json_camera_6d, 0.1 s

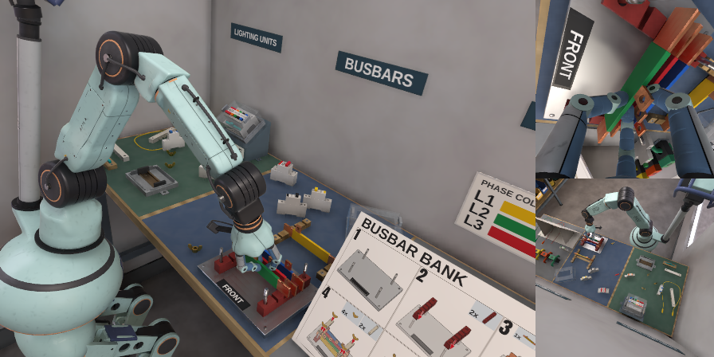R -21 202 833, 12 75 65, 73 -51 45, 12, tips 0 -3 142, 15 13 147, -15 13 147. Base. Camera 654, 9 -86 -50
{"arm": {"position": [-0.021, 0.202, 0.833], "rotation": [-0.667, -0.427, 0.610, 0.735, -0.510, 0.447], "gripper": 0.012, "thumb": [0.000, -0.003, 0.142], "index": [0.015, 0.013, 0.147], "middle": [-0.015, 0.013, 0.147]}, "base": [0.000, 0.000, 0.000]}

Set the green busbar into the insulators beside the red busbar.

{"arm": {"position": [-0.022, 0.205, 0.836], "rotation": [-0.667, -0.427, 0.611, 0.735, -0.511, 0.445], "gripper": 0.000, "thumb": [0.000, 0.015, 0.129], "index": [0.010, -0.001, 0.141], "middle": [-0.009, -0.002, 0.141]}, "base": [0.000, 0.000, 0.000]}
